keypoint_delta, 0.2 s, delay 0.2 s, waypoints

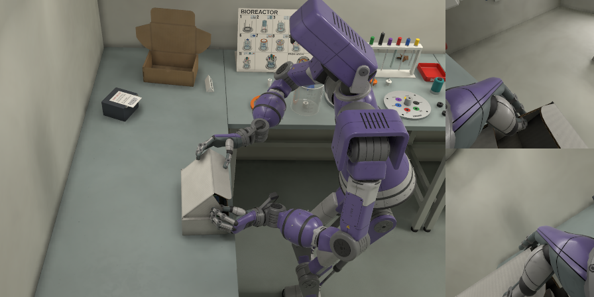R 15 1160 1224, -37 26 -89, -93 -17 34, 85, tips 15 -3 125, 21 97 126, 4 97 126, -12 98 122. L 29 1218 1047, -93 -23 29, 27 9 96, 0, tips 15 -38 124, 22 -52 125, 4 -53 125, -13 -53 122. Base. Camera 2137, 3 67 74, 100 -4 0

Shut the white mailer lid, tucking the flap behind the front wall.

R502504499482499506513499495t499514501i500493501m500495500r499499500 L499500501501503504499502495t502485494i498509497m500506497r501501499 B499500500
